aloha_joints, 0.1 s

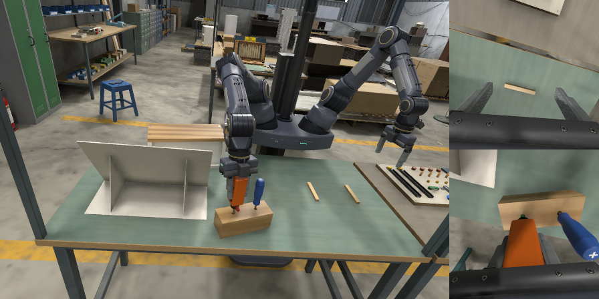R joints 21 54 22 58 -36 61 -15, 656 -318 159, 19 7 -98, -33 94 0, 42. L joints -1 18 -18 108 -18 51 -83, 408 329 201, 0 0 -100, 98 19 0, 104. Torso joints 589. Base. Camera 1299 -436 682, -87 8 -49, 3 99 11
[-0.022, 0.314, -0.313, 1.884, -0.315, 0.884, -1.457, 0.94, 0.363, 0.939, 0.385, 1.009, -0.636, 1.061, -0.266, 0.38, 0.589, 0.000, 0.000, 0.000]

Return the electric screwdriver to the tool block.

[-0.022, 0.317, -0.313, 1.884, -0.315, 0.883, -1.456, 0.63, 0.364, 0.937, 0.385, 1.011, -0.635, 1.063, -0.266, 0.58, 0.589, 0.000, 0.000, 0.000]
